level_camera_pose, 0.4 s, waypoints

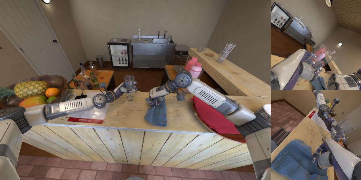R 115 437 350, 0 100 0, -98 0 19, 0, tips 15 40 123, 16 55 124, 7 45 63, -10 43 56, -22 42 51. L 2 374 430, 100 7 2, 2 0 -100, 27, tips 16 -33 122, 21 -95 127, 4 -54 124, -12 -73 122, -28 -77 109. Base. Head 2 42. Camera 1584, 0 67 74, 100 0 0
R529609337500600500402500519000t500500500i500500500m500500500r500500500l500500500 L501593357600507502502500400027t500500500i500500500m500500500r500500500l500500500 B500500500 E500500

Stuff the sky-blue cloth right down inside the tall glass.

R541610335500600500402500519000t504526488i505474487m500499501l501500500 L501593357600507502502500400012t501487496i500504500m500503499
